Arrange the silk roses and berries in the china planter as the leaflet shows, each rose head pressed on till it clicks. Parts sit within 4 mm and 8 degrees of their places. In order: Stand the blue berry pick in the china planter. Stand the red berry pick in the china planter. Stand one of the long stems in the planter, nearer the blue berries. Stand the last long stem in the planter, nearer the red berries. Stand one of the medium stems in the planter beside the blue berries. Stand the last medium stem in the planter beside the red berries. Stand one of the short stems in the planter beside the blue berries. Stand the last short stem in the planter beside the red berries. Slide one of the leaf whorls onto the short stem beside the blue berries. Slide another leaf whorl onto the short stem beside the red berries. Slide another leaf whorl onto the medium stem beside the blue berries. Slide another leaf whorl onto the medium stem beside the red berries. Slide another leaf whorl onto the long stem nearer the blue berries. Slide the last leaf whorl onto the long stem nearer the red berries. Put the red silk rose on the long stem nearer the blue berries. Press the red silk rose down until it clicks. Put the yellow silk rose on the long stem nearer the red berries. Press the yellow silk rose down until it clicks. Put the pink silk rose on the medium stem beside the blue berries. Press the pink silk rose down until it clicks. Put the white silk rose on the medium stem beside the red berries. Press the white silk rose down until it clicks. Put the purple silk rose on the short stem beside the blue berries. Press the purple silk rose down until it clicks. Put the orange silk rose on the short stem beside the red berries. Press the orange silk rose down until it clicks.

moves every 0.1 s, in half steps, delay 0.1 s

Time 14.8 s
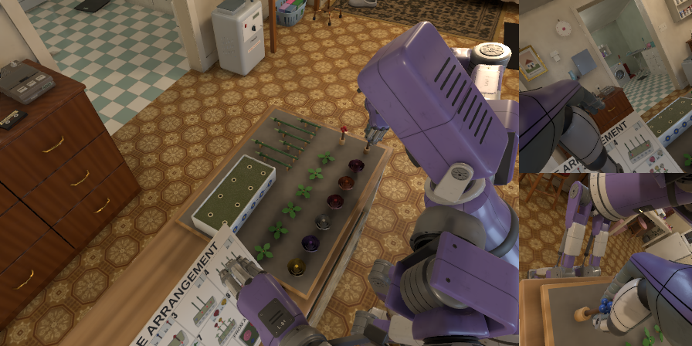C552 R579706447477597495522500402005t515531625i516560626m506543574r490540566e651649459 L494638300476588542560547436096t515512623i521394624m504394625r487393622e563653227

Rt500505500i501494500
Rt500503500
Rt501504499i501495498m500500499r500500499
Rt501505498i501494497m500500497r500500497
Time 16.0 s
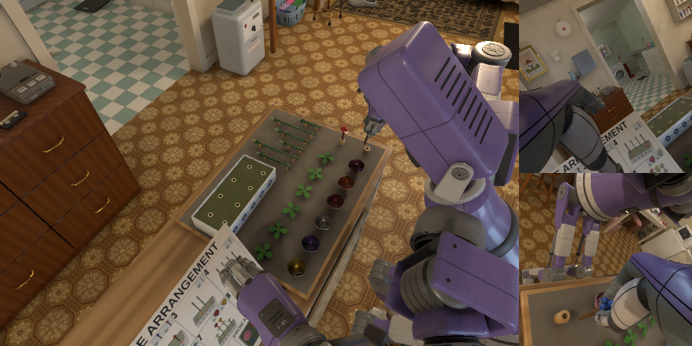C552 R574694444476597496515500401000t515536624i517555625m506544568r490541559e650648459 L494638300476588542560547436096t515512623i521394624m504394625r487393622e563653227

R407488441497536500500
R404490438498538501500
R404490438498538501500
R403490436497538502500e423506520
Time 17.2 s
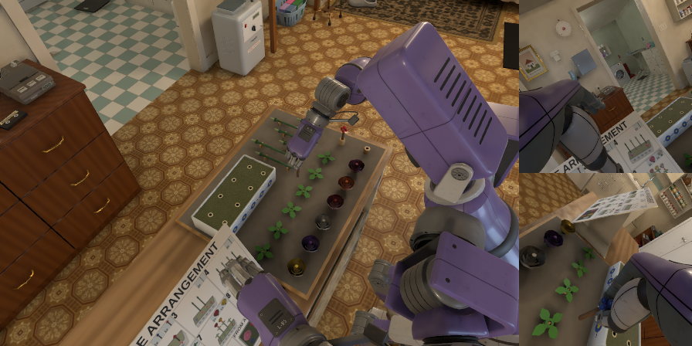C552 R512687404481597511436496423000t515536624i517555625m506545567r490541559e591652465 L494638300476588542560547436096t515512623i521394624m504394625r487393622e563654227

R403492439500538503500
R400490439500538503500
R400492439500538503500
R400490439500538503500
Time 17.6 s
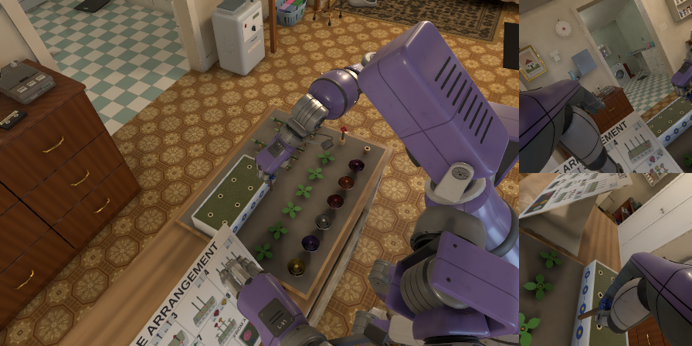C552 R494685393484598515420496440000t516536624i517555625m506545567r490541559e574649457 L494638300476588542560547436096t515512623i521394624m504394625r487393622e563653227

R403492439500538503500e405482415
R404492441500538503500e416478410
R406496444500538503500
R418504450501536502500
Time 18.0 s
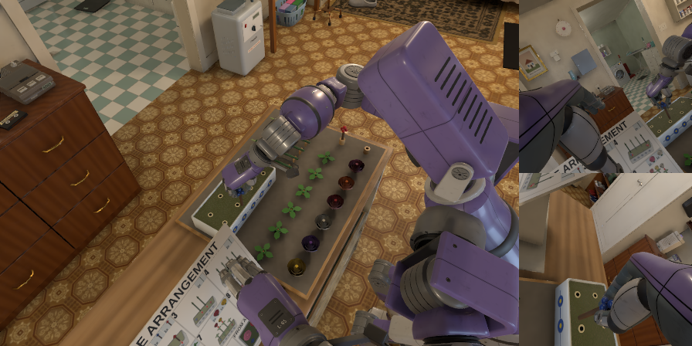C552 R474683380488598517407495464000t516536624i517555625m506545567r490541559e554646439 L494638300476588542560547436096t515512623i521394624m504394625r487393622e563653227

R441524466501524502500
R468538483
R489536498
R498522501
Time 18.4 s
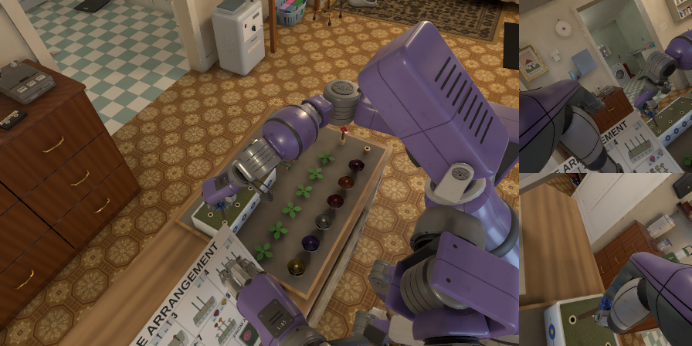C552 R464688374490598519403495478000t516536624i517555625m506545567r490541559e544647425 L494638300476588542560547436096t515512623i521394624m504394625r487393622e563653226

R500510503
R500504500
hold
R500500500
hold
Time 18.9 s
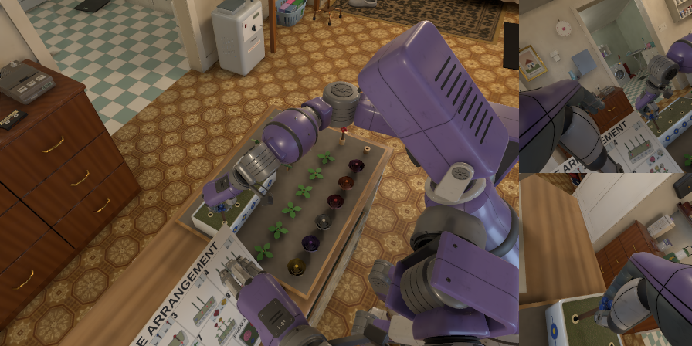C552 R464690374490598519403494478000t516536624i517555625m506545567r490541559e544649425 L494638300476588542560547436096t515512623i521394624m504394625r487393622e563653226

R498508501497500500500
R497516502495500496500
R497518502
R497516500
R499510498
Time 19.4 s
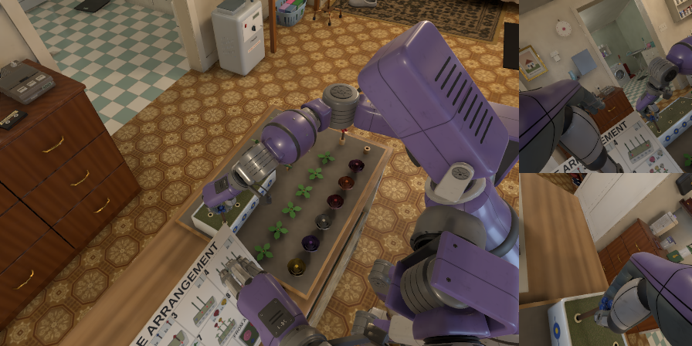C552 R463693374491598517403495478000t516536624i517555625m506545567r490541559e544651425 L494638300476588542560547436096t515512623i521394624m504394625r487393622e563653226

R500504500
hold
hold
R500510500
R500520500
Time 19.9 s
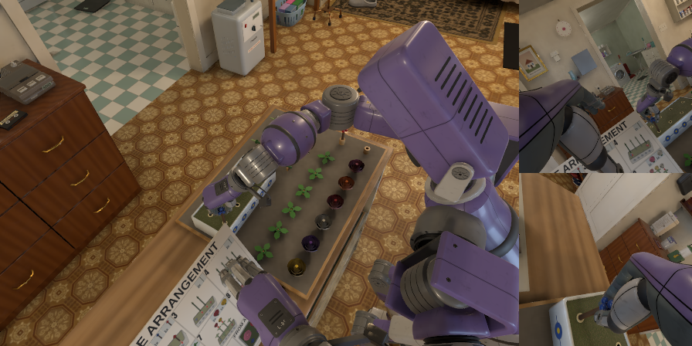C552 R463694374491598517403495478000t516536624i517555625m506545567r490541559e544652425 L494638300476588542560547436096t515512623i521394624m504394625r487393622e563653226

R500532500
R500538500e501514502
R500536500
R500526500
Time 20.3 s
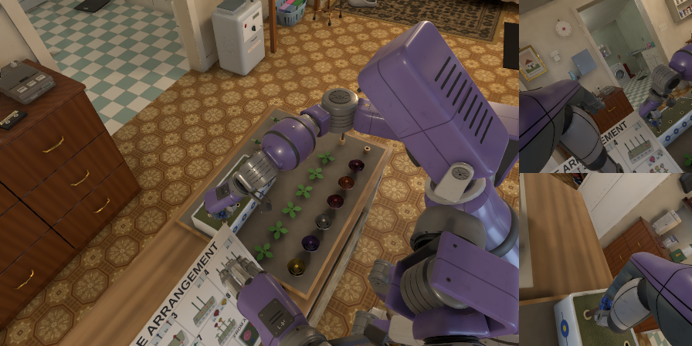C552 R463700374491598517403495478000t516536624i517555625m506545567r490541559e544654425 L494638300476588542560547436096t515512623i521394624m504394625r487393622e563653227

R500516500
hold
hold
hold
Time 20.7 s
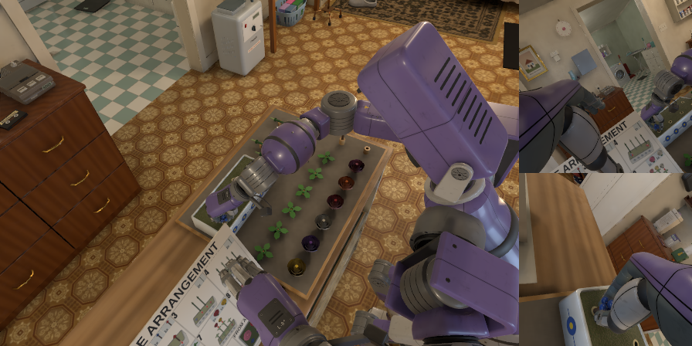C552 R463704374491598517403495478000t516536624i517555625m506545567r490541559e545656425 L494638300476588542560547436096t515512623i521394624m504394625r487393622e563654227

Rt500503499i500497499
R500498500t499500500i500499500
Rt500499500i500501500
R500498500t500498500i500502500
Rt501498500i500503500
Rt501497500i500503500
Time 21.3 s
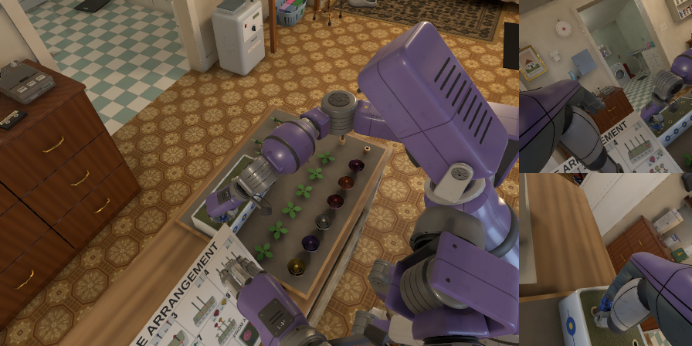C552 R463704374491598517403495478002t515533624i516556625m506545567r490541559e545656425 L494638300476588542560547436096t515512623i521394624m504394625r487393622e563654227

Rt500492500i499511500m500500502r500499503
R500496500t500486500i499515500m500498504r500499505
R500478500t499487500i499516500m500499505r500499505
R504458502t499492500m500499504r500500504
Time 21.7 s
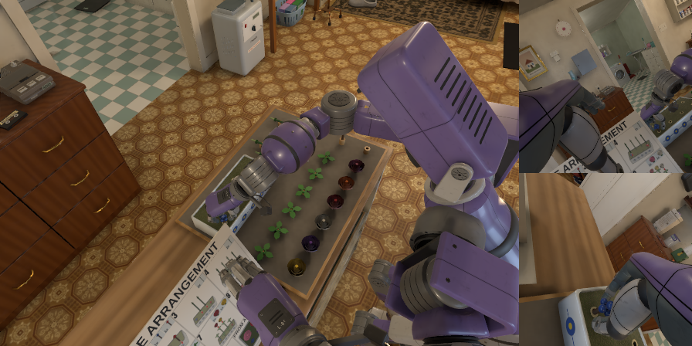C552 R463703374491598517403495478017t516524624i516568625m506544570r490540563e545656425 L494638300476588542560547436096t515512623i521394624m504394625r487393622e563654227

R518446514500494500500
R534448530501484502500t500499500m500500502
R555466549501474502500e549482576
R572484564503466500500e568492592
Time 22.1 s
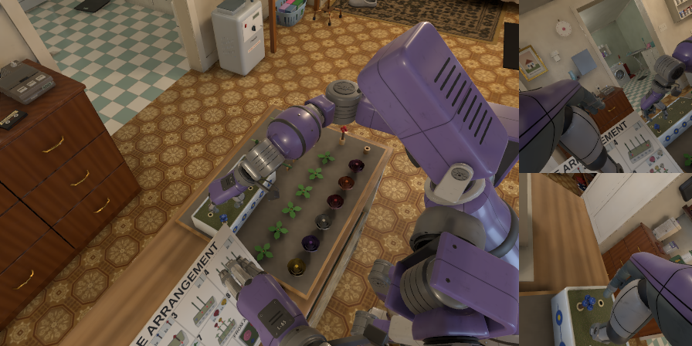C552 R470692380488598517406494468026t515518624i515575625m506543573r490540566e550651435 L494638300476588542560547436096t515512623i521394624m504394625r487393622e563653226

R583494571503462500500m500500501e579500594
R584500570503462500500e586506586
R583498571503462500500e596504579
R583498571502462499500
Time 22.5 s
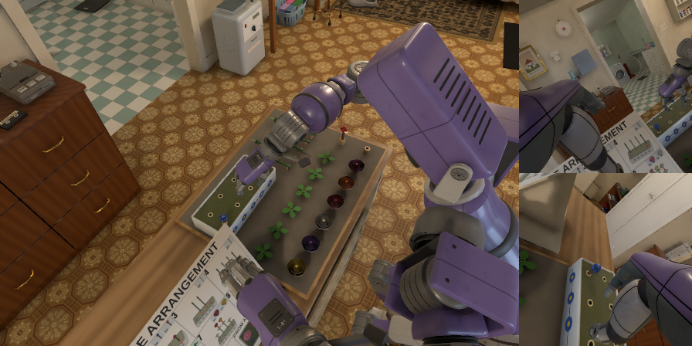C552 R487691395482597515418494443026t515518624i515575625m506543574r490540566e568651453 L494638300476588542560547436096t515512623i521394624m504394625r487393622e563654227

R584498573502462499500
R583500571502462499500
R581498573503462500500
R582498574503462500500
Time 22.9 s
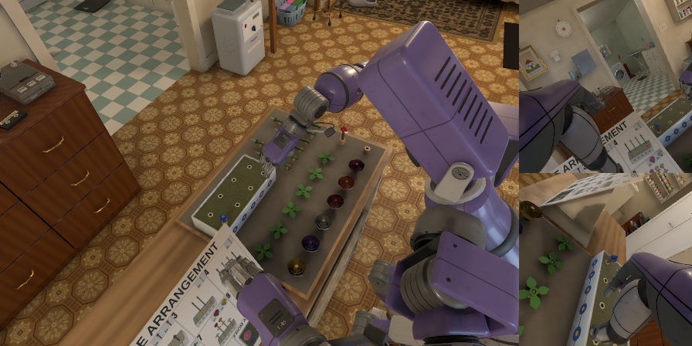C552 R504690410478597512437495423026t515518624i515575625m506543574r490540566e590653464 L494638300476588542560547436096t515512623i521394624m504394625r487393622e563653226

R581498573502462499500
R582498574502462499500
R581498573503462500500e583498510
R584498573503462500500e579494505
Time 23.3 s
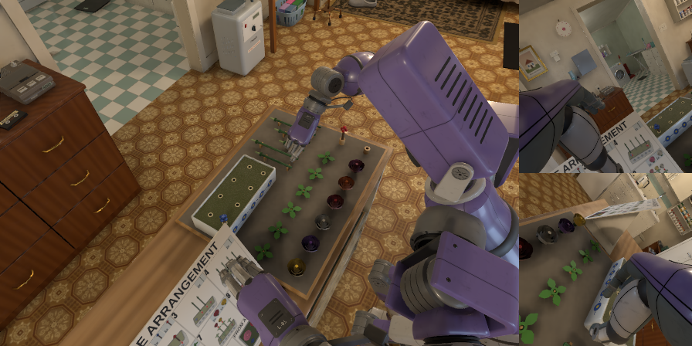C552 R522689425474596507461496408026t515518624i515575625m506543574r490540566e610654468 L494638300476588542560547436096t515512623i521394624m504394625r487393622e563653226

R582498574503462500500e572498501
R583498576502462499500e562496498
R581498573502462499500e551494496
R582498574503460500500e550494494
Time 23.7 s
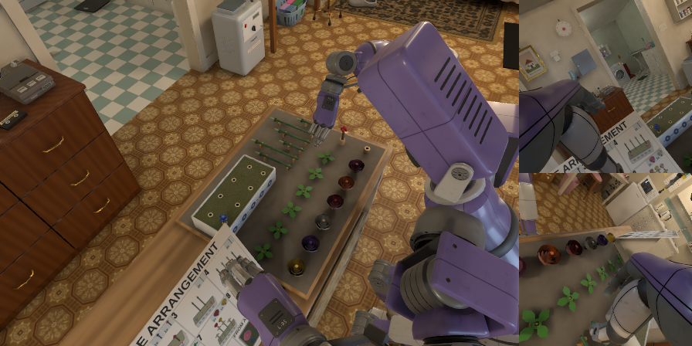C552 R539689440471596501487497401026t515518624i515575625m506543574r490540566e624653468 L494638300476588542560547436096t515512623i521394624m504394625r487393622e563654227

R582500574503460500500e540494494
R579500574504462499500
R571510565503466498500
R559526552502472499500
